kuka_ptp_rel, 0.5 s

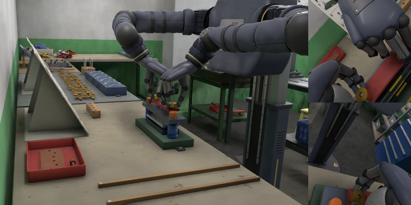R joints 89 25 -98 97 125 -77 -86, 391 -22 123, 0 0 -100, -88 48 0, 19, tips 14 30 124, 24 63 125, 7 64 125, -10 40 61, -21 40 56. L joints 84 50 -97 139 44 -72 72, 404 99 123, 0 1 -100, -91 43 0, 18, tips 16 -29 124, 24 -63 125, 5 -61 124, -10 -40 61, -21 -40 55. Torso joints 723. Base. Camera 916 945 352, -46 -86 -23, -89 46 3

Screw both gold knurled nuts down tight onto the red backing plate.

R: PTP_REL {A1 -0.09, A2 2.64, A3 0.15, A4 2.78, A5 -1.18, A6 5.02, A7 7.48}
R: GRIP(3.2)
R: SET_thumb({thumb_x 0.4, thumb_y 7.1, thumb_z -5.1})
R: SET_index({index_x -0.8, index_y -3.6, index_z -2.1})
R: SET_middle({middle_x -0.4, middle_y -3.8, middle_z -2.7})
R: SET_ring({ring_x 0.1, ring_y 0.9, ring_z -3.2})
R: SET_little({little_x -0.6, little_y 0.8, little_z -3.7})
L: PTP_REL {A1 0.56, A2 2.24, A3 -0.19, A4 -1.08, A5 3.04, A6 5.94, A7 -8.17}
L: GRIP(3.1)
L: SET_thumb({thumb_x -1.8, thumb_y 0.1, thumb_z -0.1})
L: SET_index({index_x -0.6, index_y 1.9, index_z -1.2})
L: SET_ring({ring_x 0.1, ring_y -0.9, ring_z -3.1})
L: SET_little({little_x -0.4, little_y -1.7, little_z -3.0})
